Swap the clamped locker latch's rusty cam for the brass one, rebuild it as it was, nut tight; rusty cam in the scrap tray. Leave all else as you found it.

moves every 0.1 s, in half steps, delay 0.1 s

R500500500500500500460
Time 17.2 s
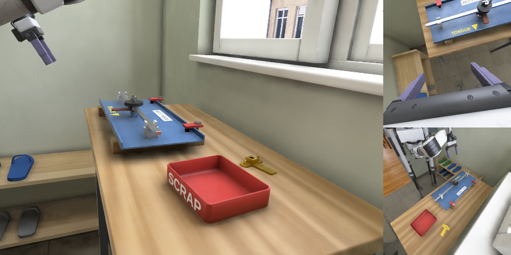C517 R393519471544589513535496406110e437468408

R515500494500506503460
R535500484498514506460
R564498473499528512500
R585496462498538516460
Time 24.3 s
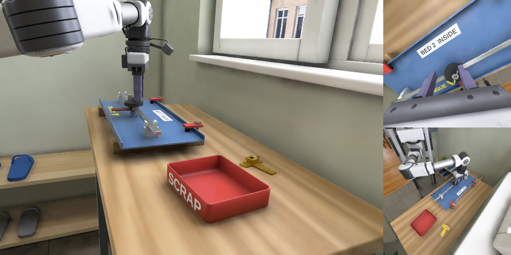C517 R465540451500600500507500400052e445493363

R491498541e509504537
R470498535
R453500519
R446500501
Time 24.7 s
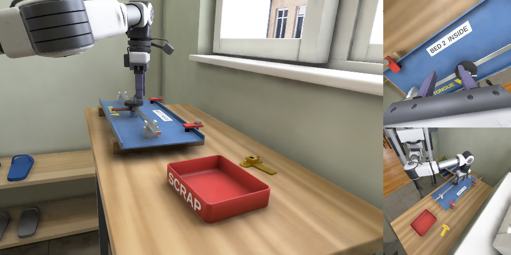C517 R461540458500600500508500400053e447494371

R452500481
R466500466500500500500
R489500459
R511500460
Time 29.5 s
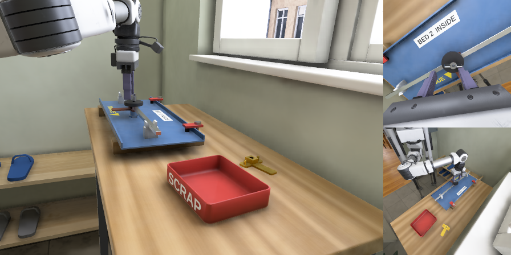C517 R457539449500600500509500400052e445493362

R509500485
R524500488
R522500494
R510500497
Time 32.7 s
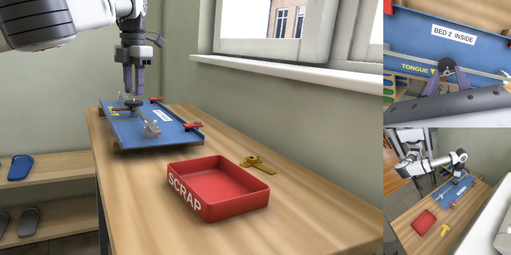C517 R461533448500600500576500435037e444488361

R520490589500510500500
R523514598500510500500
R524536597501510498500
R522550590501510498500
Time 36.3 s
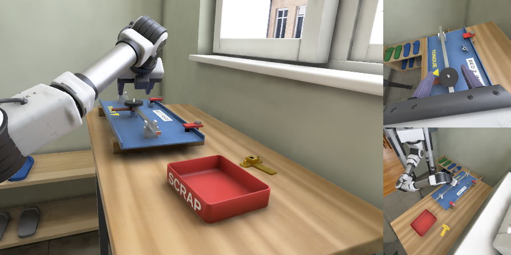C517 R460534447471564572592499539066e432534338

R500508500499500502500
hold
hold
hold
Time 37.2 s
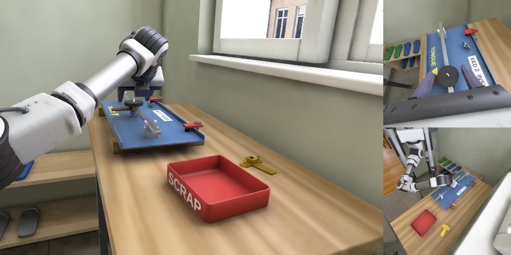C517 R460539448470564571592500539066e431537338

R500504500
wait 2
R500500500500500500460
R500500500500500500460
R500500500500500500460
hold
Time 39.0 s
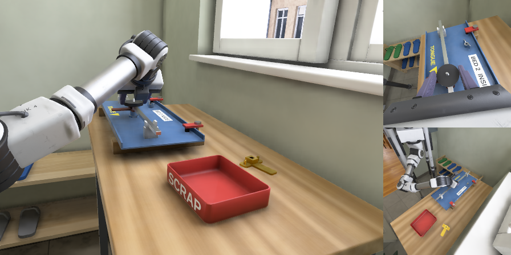C517 R460541448470564571592500539053e431538338

R505442496
R516446492
R553478480
R584516469
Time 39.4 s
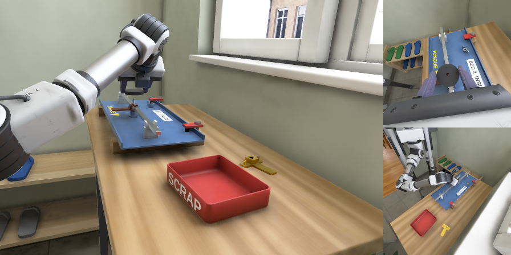C517 R461531447470564571592500539053e433533339

R592556465
R576578470
R545578481
R522564491
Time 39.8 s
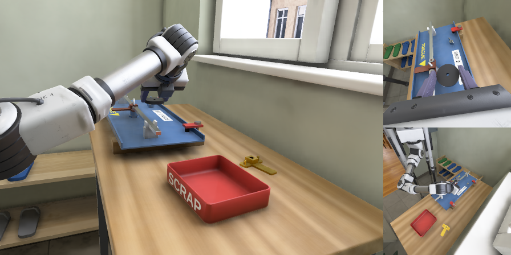C517 R477539441470563571592500539053e434534342

R507542498
R501526498
R498512499
R500504500
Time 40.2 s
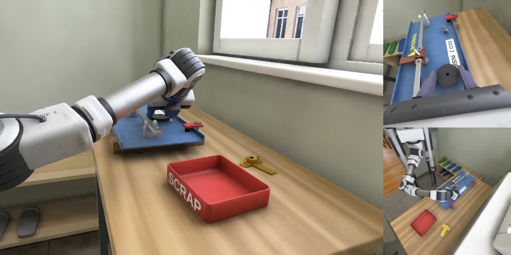C517 R480549440470564571592500539053e433538342

hold
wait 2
R500500500500500500513
hold
hold
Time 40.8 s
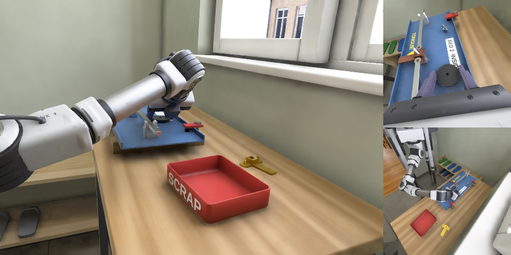C517 R480550440470564571592500539053e433539342

hold
hold
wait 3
R500482500
R496460499
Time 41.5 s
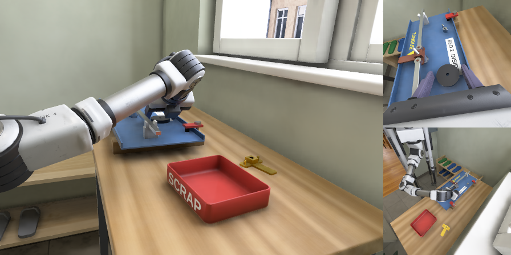C517 R480550440470564571592500539066e433539342

R481436495
R461426492
R438436485
R425462483
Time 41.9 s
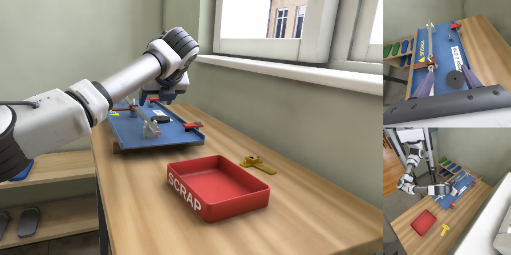C517 R475537439470564571592500539066e433534340

R441496485
R466522492
R487530497
R496524499
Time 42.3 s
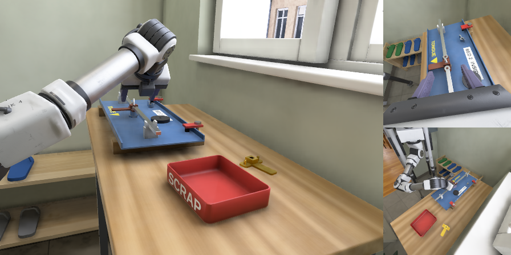C517 R465537437470564571592500539066e428536334

R500514500
hold
hold
hold
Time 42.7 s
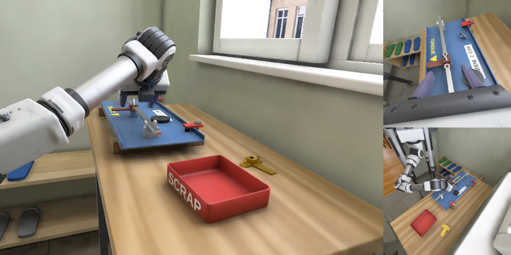C517 R464539437470564571592500539066e427538334

hold
R500510500500502500460
R502520501500502500460
R502522501500502500460
R502518501500500500500
R500510500500500500466
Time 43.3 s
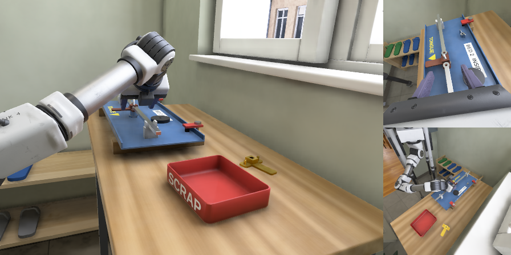C517 R465542437471564571592500538060e426540334

hold
hold
hold
hold
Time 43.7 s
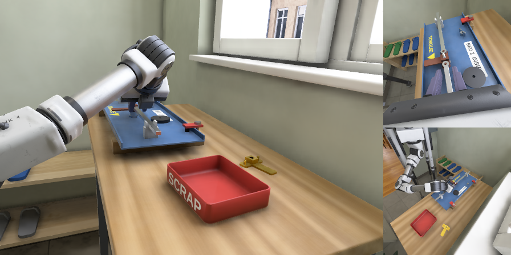C517 R465543437471564571592500538026e426540334

hold
R500500500500500500475
hold
hold
hold
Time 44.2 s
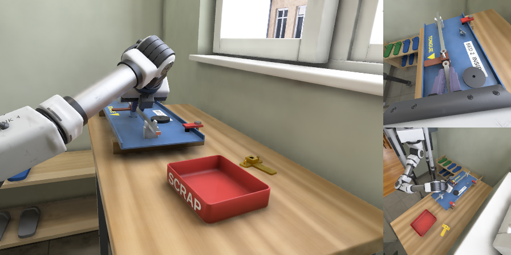C517 R465543437471564571592500538011e426540334

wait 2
R500482500
R497462498
R484454488
R472464478
R463508469
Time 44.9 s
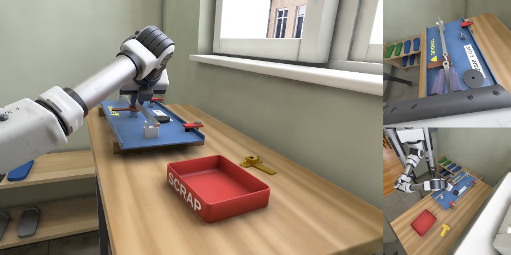C517 R463537435471564571593500538011e426537332

R462554468
R472572478
R487558490
R497538498
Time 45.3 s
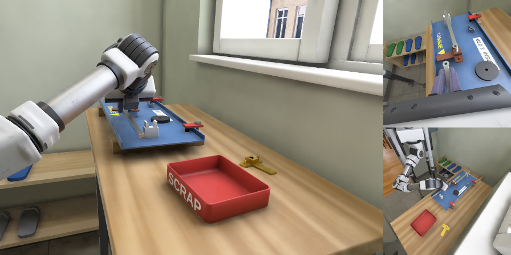C517 R456546430471563572593500538011e418546328

R500524500
R501512498
hold
hold
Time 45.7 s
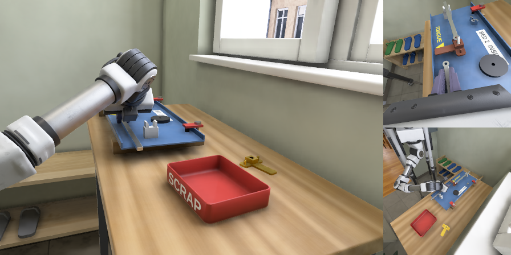C517 R456550430471563572592500538011e417547328

R501502498497500500514
hold
hold
R501502498500500500500
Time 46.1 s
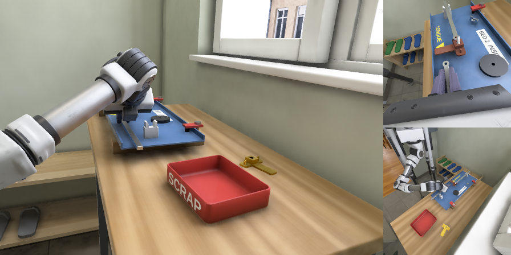C517 R456550430471564571592500538011e417547328

hold
hold
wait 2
R502482501
R501460508
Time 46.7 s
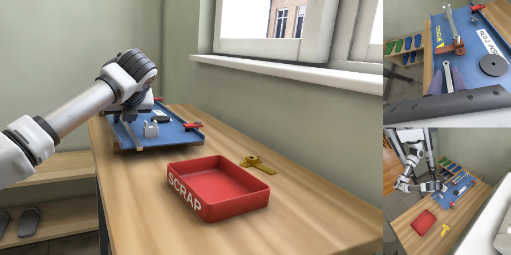C517 R456550430470564571592500538025e417547328

R498436529
R497426553
R497434579
R495452595
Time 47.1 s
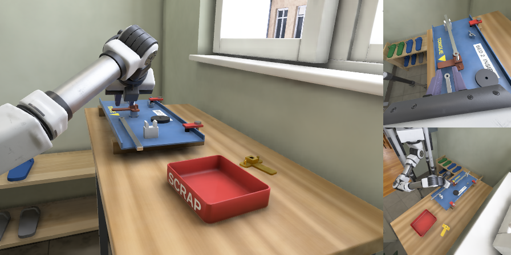C517 R456537437471564571592500538025e423540330

R493476604
R494496599
R498516572
R498528542
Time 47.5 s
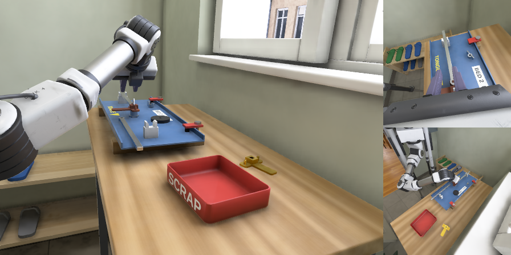C517 R455533457470564571592501538025e434533341

R501530516503500500500
R499524504
R501514498
hold
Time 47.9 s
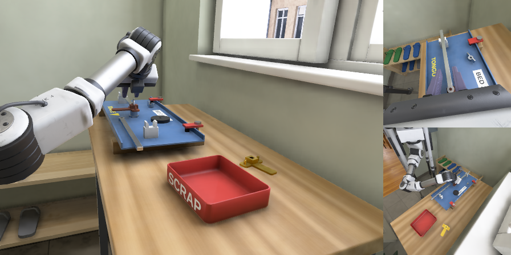C517 R455539460470563571592500539025e435536344

hold
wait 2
R500510500
R498522499
R498524499
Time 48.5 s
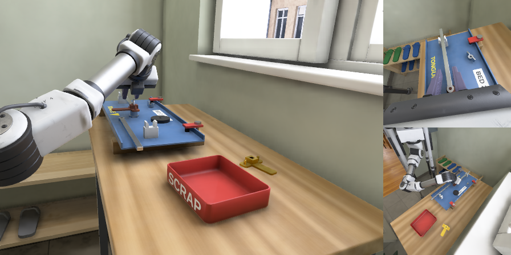C517 R455540460470563571592500539025e435537344

R498518499
R500508500
R500504500
hold
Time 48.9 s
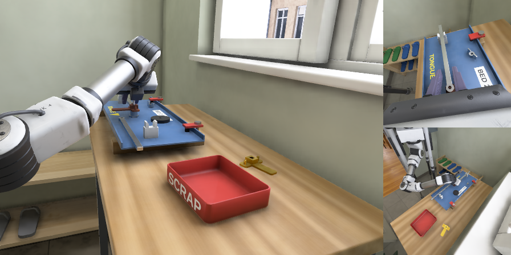C517 R455543460470563572592500539025e433539344

hold
R500500500498500499475
hold
hold
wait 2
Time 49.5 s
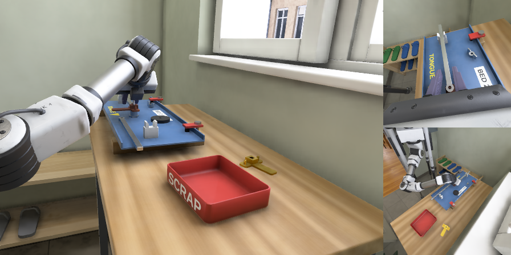C517 R455543460470564571592500539013e434539344

hold
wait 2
R500482500
R503464502
R518460509
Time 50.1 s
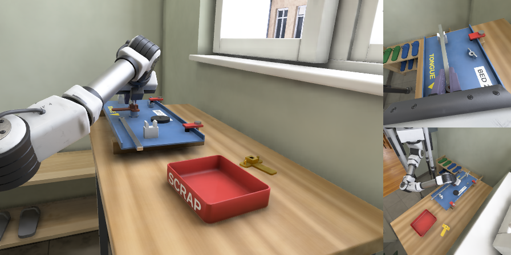C517 R455542460470564571592500539011e434538344

R536474515502500501500
R553512523
R556548523
R539562518
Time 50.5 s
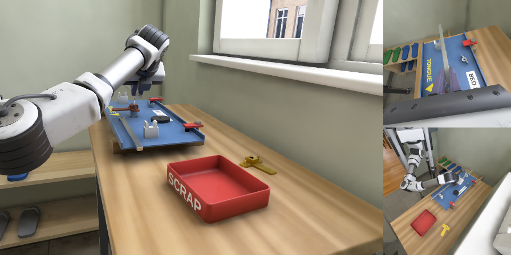C517 R461538462470564571592500539011e438534348

R519552507
R506534502
R500522500
R500512500
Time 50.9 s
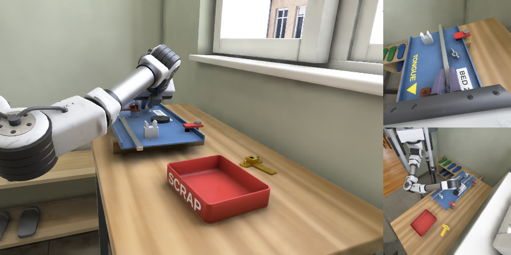C517 R466548465470564571592500539011e437538351

hold
hold
R500500500500500500514
hold
hold
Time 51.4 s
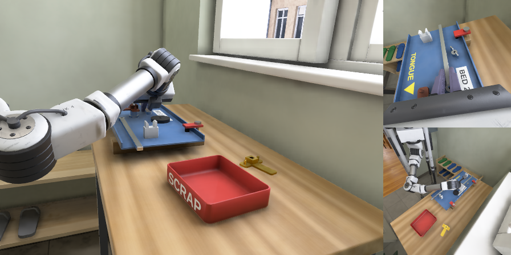C517 R466550465470564571592500538011e437539351

hold
hold
hold
R498480499500500500511
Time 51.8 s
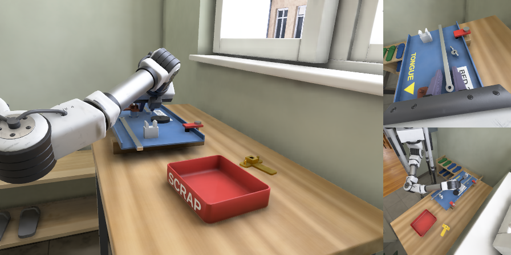C517 R466550465470564571592500538025e437539351

R498460493
R491440475
R481434455
R473444436
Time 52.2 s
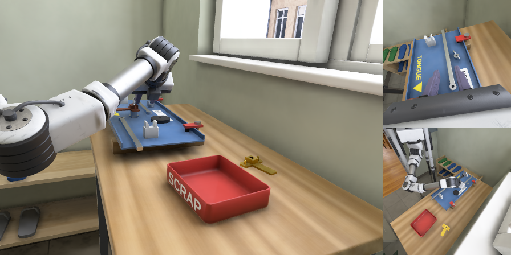C517 R465540460471564571592500538036e437535348

R471462430
R477490442
R484508462
R493520482
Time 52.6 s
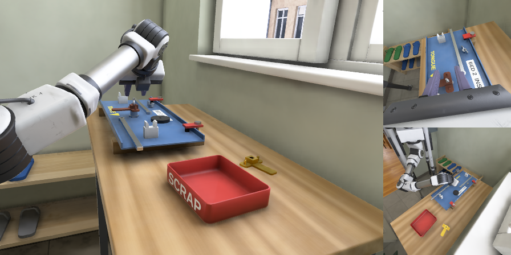C517 R460535449471564571592500538036e433534340

R498518493
R500512500
hold
hold
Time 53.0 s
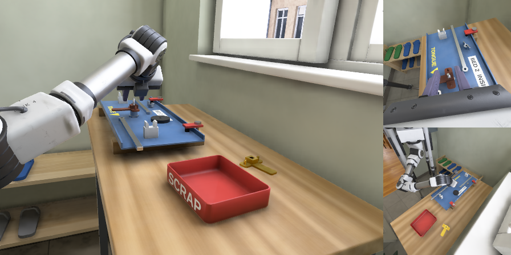C517 R460538448470564571592500538036e431537338

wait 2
R500512500500496500500
R500524500500494500500
R500528503
R502520501500498500500
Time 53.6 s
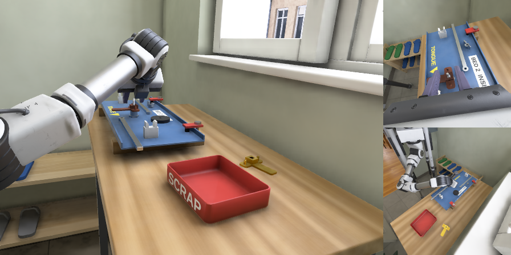C517 R460541448469564571591500540036e431538339

hold
hold
hold
R500500500500500500464
hold
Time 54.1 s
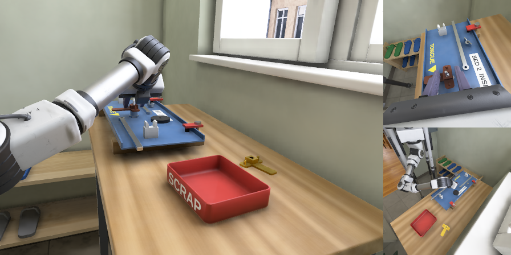C517 R460543448468564570591500541036e430539339

hold
hold
hold
hold
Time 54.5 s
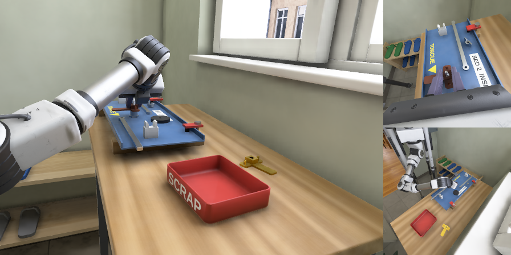C517 R460543448468564570591500541021e430539339

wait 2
R500482500
R500462500
R500446500500502500500
R505444494500508500500
R524446463500524500500
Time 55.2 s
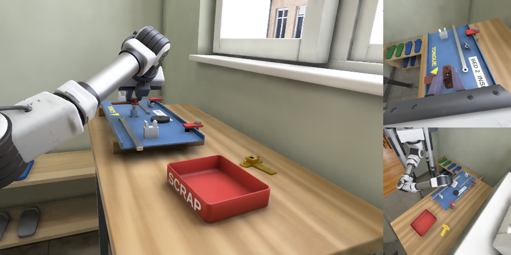C517 R460537448468564570591500541021e432536339

R547452430500540500500
R561466405500552500500
R563480399500554500500
R565490396500554500500
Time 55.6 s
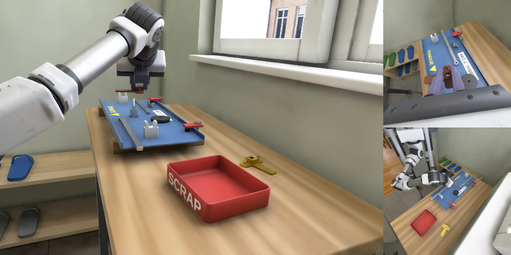C517 R467528437486564576598500518021e426531330

R565494396500552500500e440508446
R566498395500552500500e443508453
R565502393500552500500
R566504392500554500500
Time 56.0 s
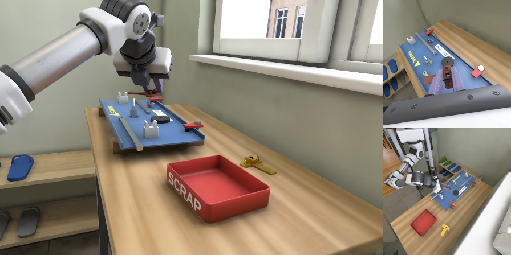C517 R482527414517564575597500477021e411532316

R563506392500554500500
R563510392500554500500
R562512391500552500500
R563516389500552500500
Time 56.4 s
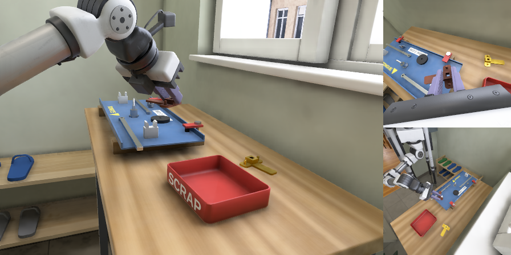C517 R493528395540564566585500447021e404532311

R563518389500554500500
R560524390500554500500
R559528391498554499500
R555538396498552499500
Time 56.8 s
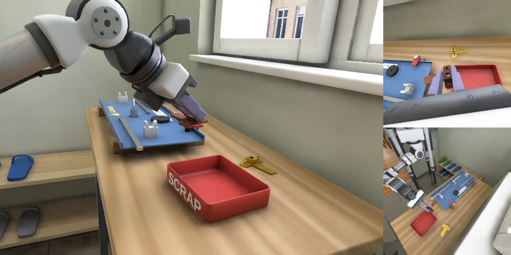C517 R507532370563564544557501418021e396531307

R549544407500550500500
R537548430500542500500
R521546456500530500500
R509538482500516500500
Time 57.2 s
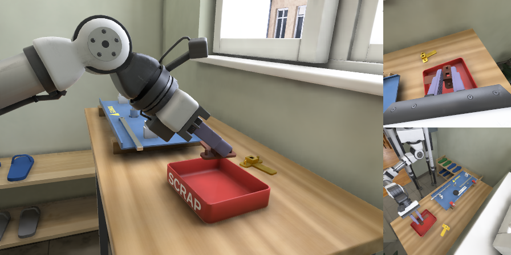C517 R516540354573564524531501405021e395533307

R502528494
R500514500500502500500
hold
hold
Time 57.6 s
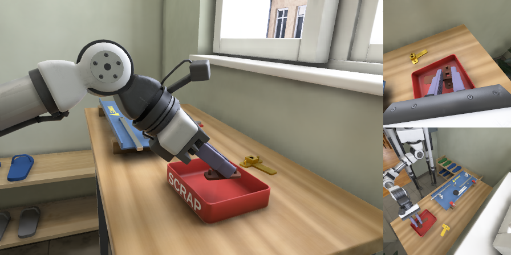C517 R517546352575563519524501403021e394536307

hold
hold
R496520502
R493540502
R495550504
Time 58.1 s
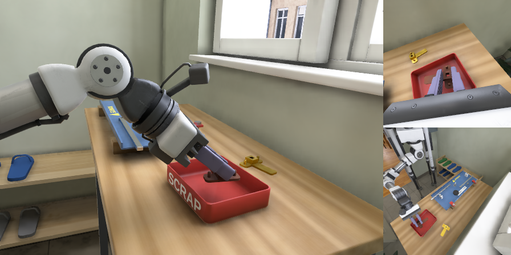C517 R516548352575564519524501403021e394536307

R499542502
R500532500
R498522499
hold
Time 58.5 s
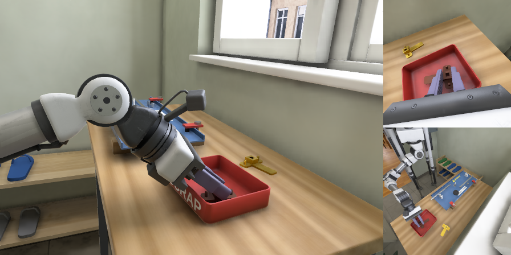C517 R516556352575563519524501403021e392542308

R498506499499500502500
hold
hold
R500506500500500500515
hold
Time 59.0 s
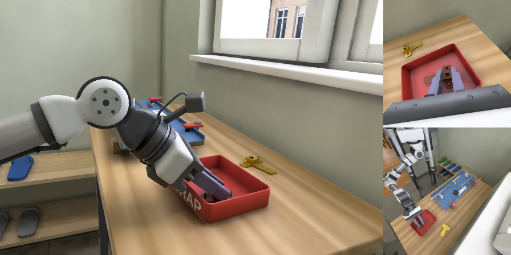C517 R516556352575563519524500403021e391542308

hold
hold
hold
hold
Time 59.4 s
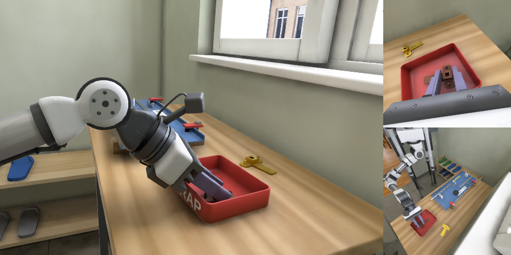C517 R516556352575563519524500403034e391542308

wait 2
R502482504499498502500
R507462510499494504500
R520442536499486504500
R534442561498480506500
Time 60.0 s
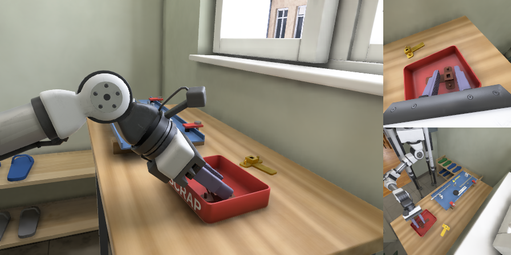C517 R517552353574564521527500404036e395538308

R547454587497474508500
R554470594497474508500
R556486601497474508500
R554494600497474508500
